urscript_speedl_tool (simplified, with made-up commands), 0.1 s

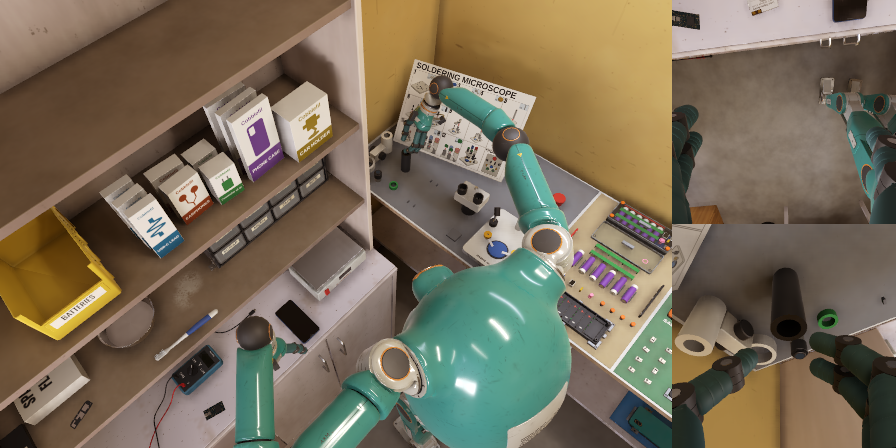R 131 1223 1105, -42 90 -11, 25 0 -97, 40, tips 0 -29 145, 12 28 147, -12 28 147. L -246 1146 338, 0 100 0, 83 0 56, 126, tips 0 75 145, 12 -74 147, -12 -74 147. Base. Camera 1350, -8 84 54, 100 9 0

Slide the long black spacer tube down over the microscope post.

right: speedl(in_tool([0.000, 0.000, 0.000, 0.00, 0.00, 0.00]), a=5)
right: rq_move(173)
right: set_thumb([0.000, 0.000, 0.000])
right: set_index([0.000, 0.000, 0.000])
right: set_middle([0.000, 0.000, 0.000])
left: speedl(in_tool([0.000, 0.000, 0.000, 0.00, 0.00, 0.00]), a=5)
left: rq_move(0)
left: set_thumb([0.000, 0.000, 0.000])
left: set_index([0.000, 0.000, 0.000])
left: set_middle([0.000, 0.000, 0.000])
set_base([0.000, 0.000, 0.00])
